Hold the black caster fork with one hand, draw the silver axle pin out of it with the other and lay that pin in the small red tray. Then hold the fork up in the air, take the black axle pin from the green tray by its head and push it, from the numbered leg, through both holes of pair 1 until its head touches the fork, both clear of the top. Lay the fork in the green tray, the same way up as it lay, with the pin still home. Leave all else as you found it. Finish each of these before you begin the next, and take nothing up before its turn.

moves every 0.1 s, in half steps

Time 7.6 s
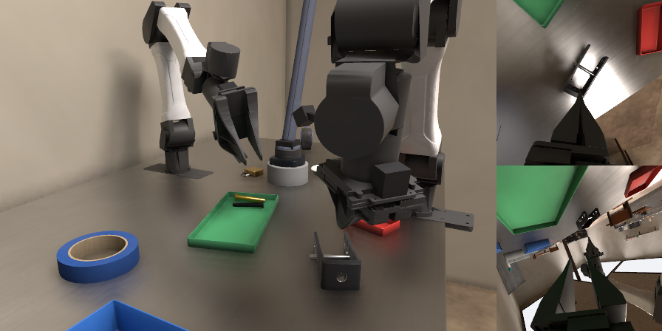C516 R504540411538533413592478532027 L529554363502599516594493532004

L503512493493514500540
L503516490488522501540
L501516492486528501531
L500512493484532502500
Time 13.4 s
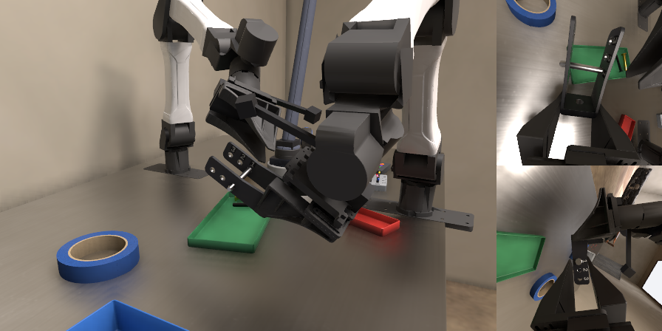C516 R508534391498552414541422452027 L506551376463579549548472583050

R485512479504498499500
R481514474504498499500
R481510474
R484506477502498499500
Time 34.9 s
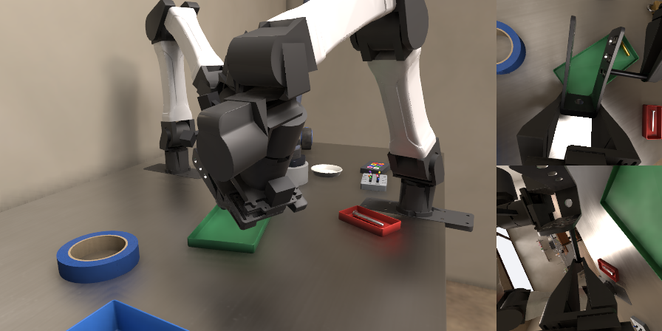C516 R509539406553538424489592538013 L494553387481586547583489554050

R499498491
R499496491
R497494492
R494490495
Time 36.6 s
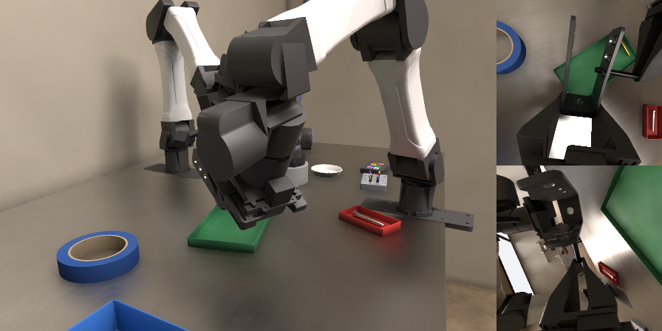C516 R506539404552538424489592538013 L494553387481586547583489554050

R486500488497500502500
R481500487
R481500487
R481500487
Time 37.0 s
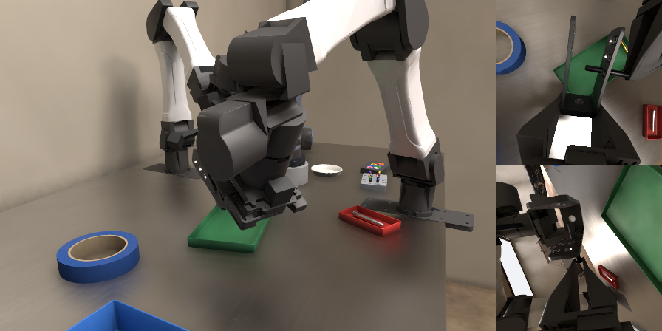C516 R503540402551538423488592538013 L494553387481586547583489554050

R482500486
R485500489498500501500
R486498491
R486498491
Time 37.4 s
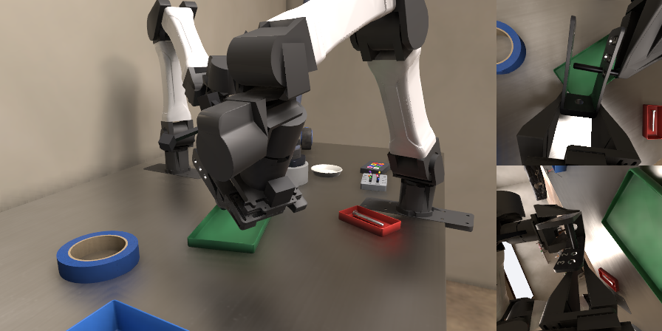C516 R500540400551539423488592538013 L494553387481586547583489554050

R485498489497502502500
R483498490
R482498488497502502500
R478498486
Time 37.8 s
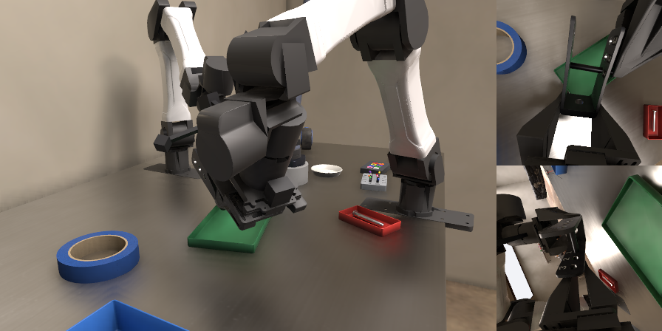C516 R498541398551539423487592538013 L493553387481586547583489554050

R479498488495504504500
hold
R488496494
hold
hold
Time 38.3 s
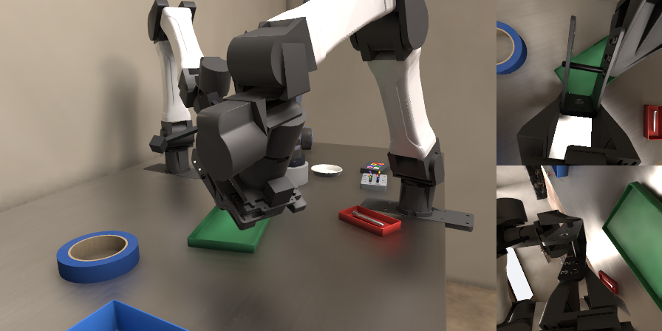C516 R496541398551538423487592537013 L493553387481586547583489554050

R495496496497502502510
R499494498497500500508
R507494503
R512496506
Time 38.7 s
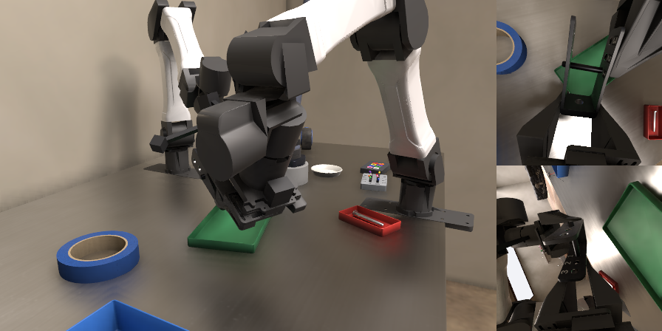C516 R497540398551538423487592537021 L493553387481586547583489554050

R513496508
R512494506
R508494504
hold
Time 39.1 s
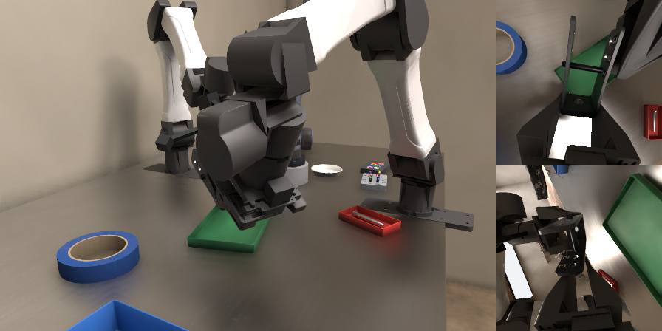C516 R499540399551538423487592536021 L493553387481586547583489554050

hold
R500494500499500498479
hold
hold
hold
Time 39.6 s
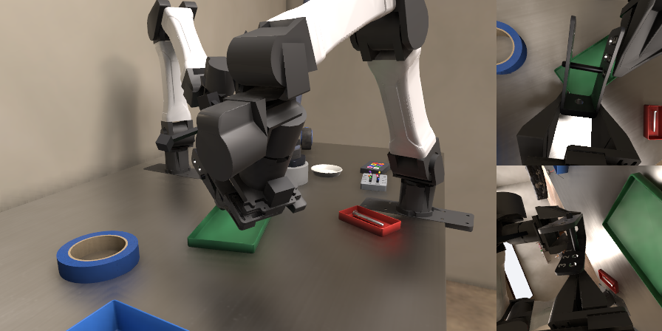C516 R499540399551538423487592537000 L493553387481586547583489554050

R500494500
R493494497
R490494497
R487496492
R487500492498500501500
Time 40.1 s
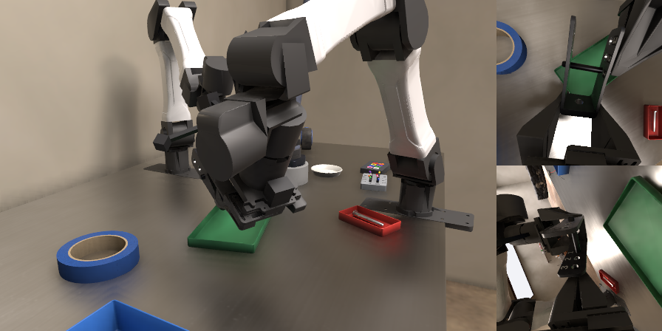C516 R498540398551537423487592536000 L493553387481586547583489554050

R488500494
R492500496498502501500
R492502496
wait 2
R507498507 L505490514497506500500
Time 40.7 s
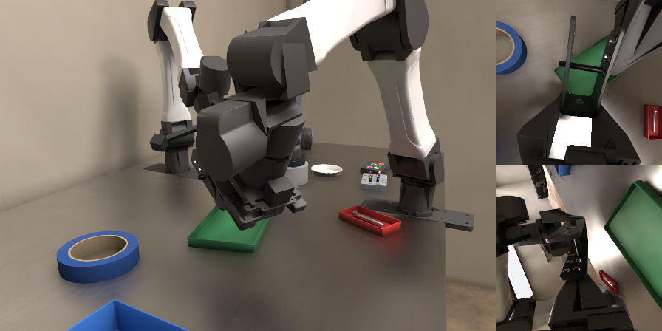C516 R497540398552537423487592536000 L493553387481586547583489554050

R517498520500502500540 L510488520492510496500
R498498528500508500540 L517484530485516493500
R472498533499514498540 L517480534481522494500
R429500532500524500540 L514476537478526494500
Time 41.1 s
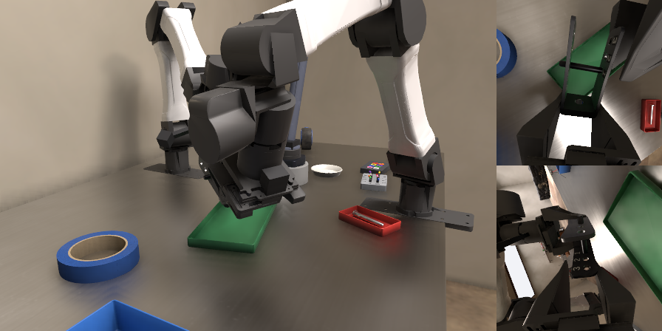C516 R499538403551535421489593534049 L495553390489591539587490548050

R388514529505536504526 L516478535475530493500
R371518529505540504500 L516480535476530490500
R383508533502536503500 L510480535475528493500
R384502534501534502500 L506482533476528495500
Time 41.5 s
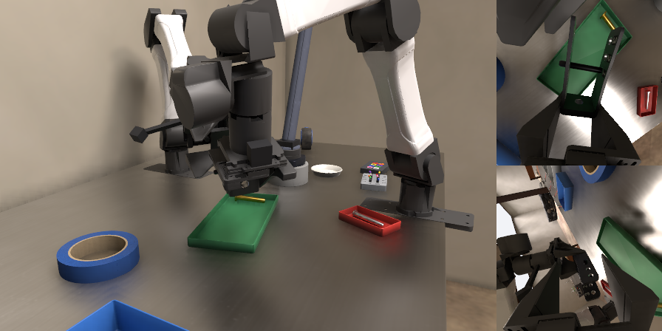C516 R477539408531537412496593538075 L497551396502597523594491532050

R386502533500532500500 L503484528478530496500
R387504535502530499500 L496496518479530498500
R394506537502528499500 L491508509480532500500
R415504532502524499500 L487516499484534502500
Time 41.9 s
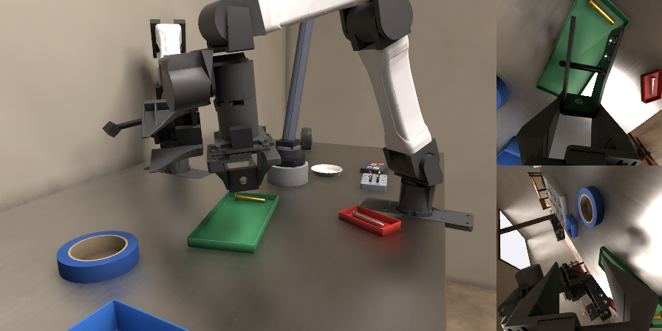C516 R454539415512537408504593538075 L497552399507600507599492513050

R434506525500518500500 L481522494490536503500
R463504514500510500500 L474524492495536506500
R486504508 L471522491497534510500
L476524490500528510500
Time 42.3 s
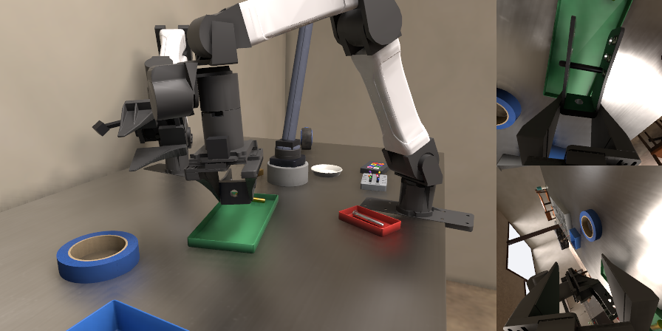C516 R446539418504537407508593537075 L494557398506600499600494493050

L481528491501520509500
L488530497504514505500
L494528502
L500518503503502500500
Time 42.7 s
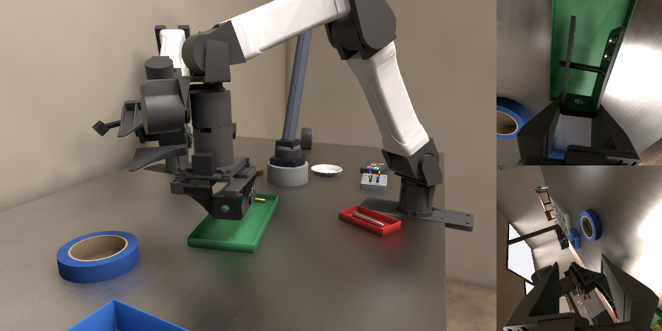C516 R446539418504537407508593537075 L490563396501600499598498480050

hold
hold
hold
L498504501
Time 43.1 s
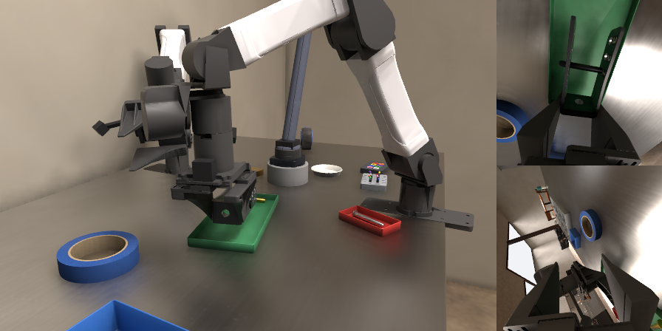C516 R446539418504537407508593537075 L490564396501600499598498480050

L497514500503498500500
L497522500
L498524501
L500522503
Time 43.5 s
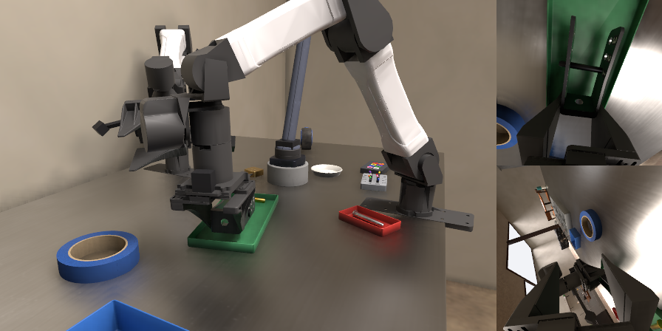C516 R446539418504537407508593537075 L490568395502600499598498481050

L501518502
L500512500
L498506501503498500515
hold
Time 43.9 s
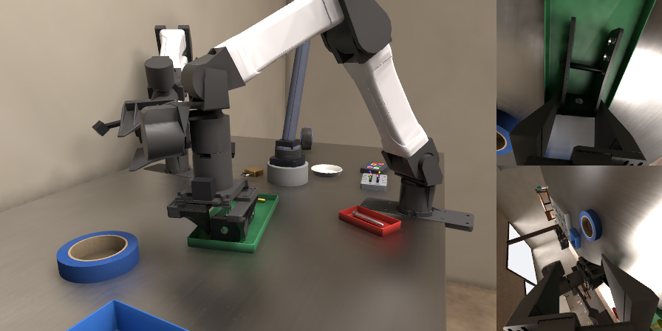C516 R446539418504537407508593537075 L490571395501600499598498481065

L501502502
L500502500503500500500
hold
hold
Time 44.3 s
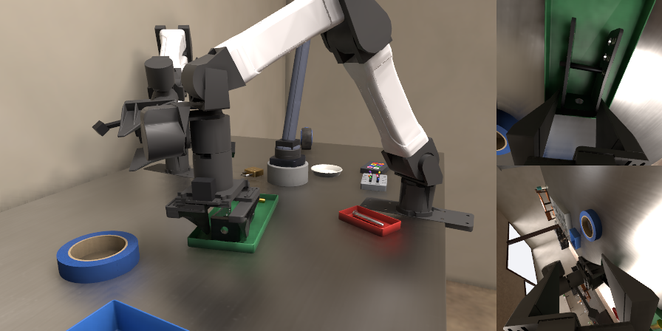C516 R446539418504537407508593537075 L490571395501600500598499481065

L499484498
L499464498500500500510
L499442498
L500426497
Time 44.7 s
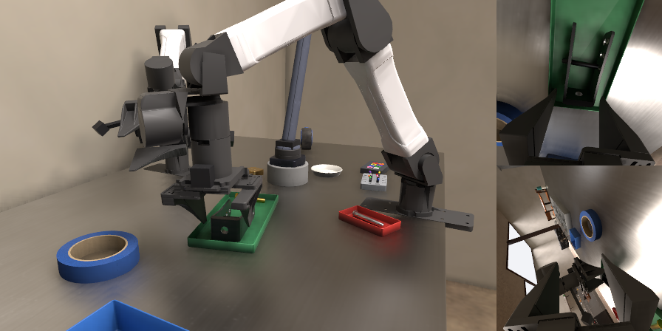C516 R446539418504537407508593537075 L490564395502600500598498481075

L497422500
L498432497
L500456497
hold
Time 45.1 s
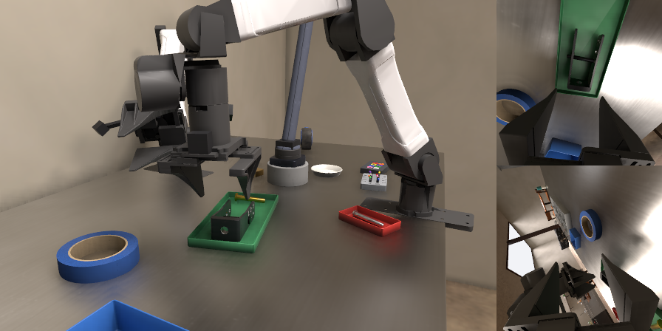C516 R446539418504537407508593537075 L490554395502600500598498481075

L500490500
hold
L500490500500500503500
L511486502497500507500
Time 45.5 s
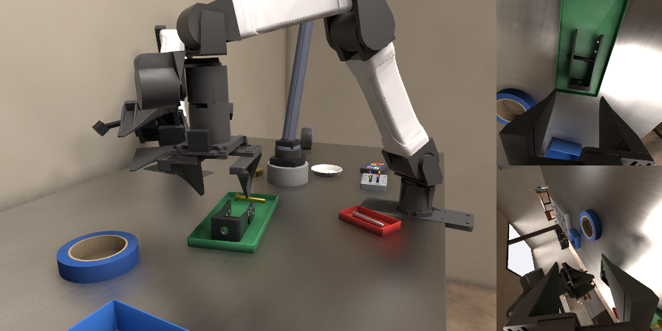C516 R446539418504537407508593537075 L489553395501600499598499481075

L526480506498500511500
L541466512496500518500
L548454515493500525500
L544456513492500523500
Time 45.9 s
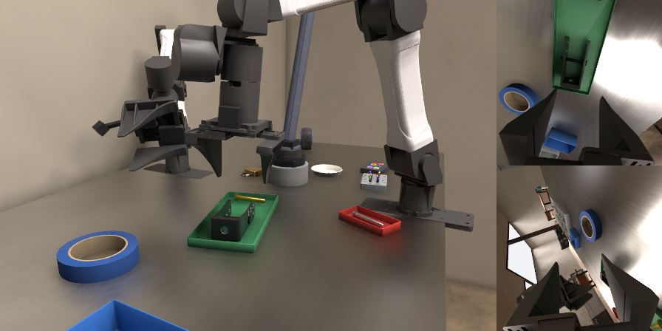C516 R446539418504537407508593537075 L497546398488599496597511481075

L534468510496500518500
L519484506
hold
L501498502500502503500
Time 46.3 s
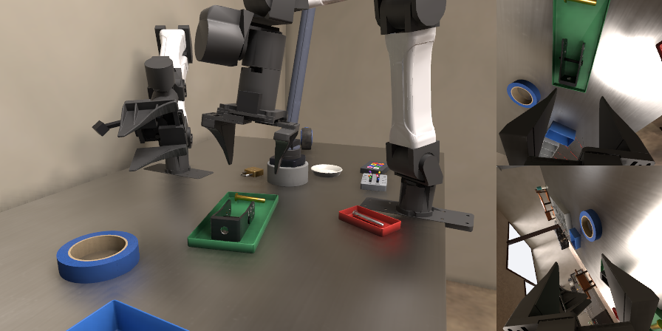C516 R446539418504537407508593537075 L501543399483598494597516481075

hold
hold
hold
hold
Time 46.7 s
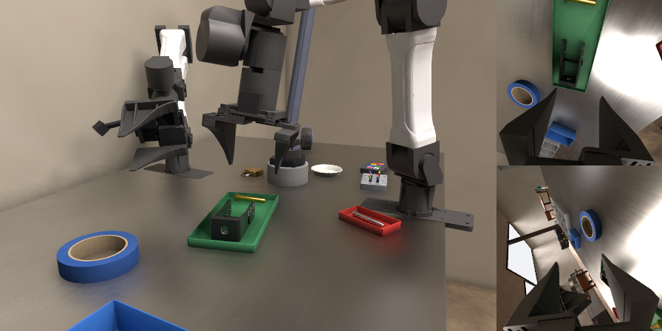C516 R446539418504537407508593537075 L501543399483598494597516480075

hold
hold
hold
hold
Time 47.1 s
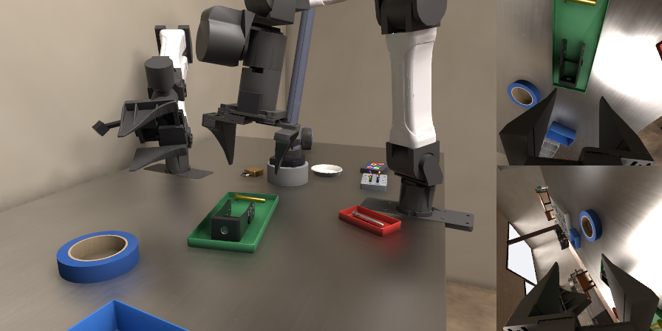C516 R446539418504537407508593537075 L501543399483598494597516480075

done
